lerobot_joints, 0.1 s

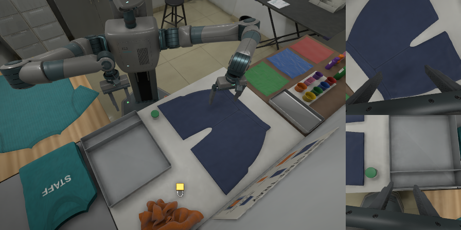R joints 113 33 -87 131 -81 87 -95, 466 -91 960, 25 6 -97, 24 -97 0, 60. L joints 130 64 -114 105 -71 97 -142, 527 435 978, 0 0 -100, 0 -100 0, 128. Torso joints 543. Base. Camera 1016 72 1715, -51 10 -85, 17 99 1
{"right_j1.pos": 112.7, "right_j2.pos": 33.1, "right_j3.pos": -87.3, "right_j4.pos": 131.3, "right_j5.pos": -80.9, "right_j6.pos": 87.3, "right_j7.pos": -94.8, "right_grip.pos": 47, "left_j1.pos": 129.9, "left_j2.pos": 64.4, "left_j3.pos": -114.5, "left_j4.pos": 104.5, "left_j5.pos": -71.1, "left_j6.pos": 97.5, "left_j7.pos": -142.2, "left_grip.pos": 100, "t1.pos": 543.5, "forward.pos": 0.0, "left.pos": 0.0, "turn_left.pos": 0.0}

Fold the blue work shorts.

{"right_j1.pos": 112.6, "right_j2.pos": 32.9, "right_j3.pos": -87.4, "right_j4.pos": 131.1, "right_j5.pos": -81.0, "right_j6.pos": 87.3, "right_j7.pos": -94.9, "right_grip.pos": 47, "left_j1.pos": 129.7, "left_j2.pos": 64.4, "left_j3.pos": -114.5, "left_j4.pos": 104.3, "left_j5.pos": -71.2, "left_j6.pos": 97.4, "left_j7.pos": -142.5, "left_grip.pos": 100, "t1.pos": 543.5, "forward.pos": 2.9, "left.pos": 2.5, "turn_left.pos": 0.4}
